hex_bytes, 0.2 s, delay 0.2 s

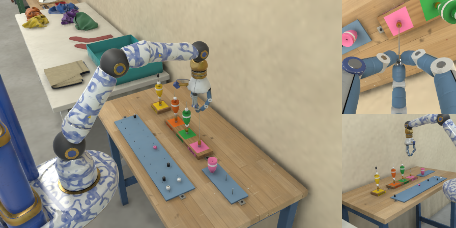R 79 748 1124, 0 100 0, 47 0 88, 7, tips 0 -12 146, 10 6 146, -10 6 146. Base. Camera 979, -3 57 82, 100 5 0

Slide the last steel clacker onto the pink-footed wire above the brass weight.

80080289C800800800FFF800800800800800800800800800800800800
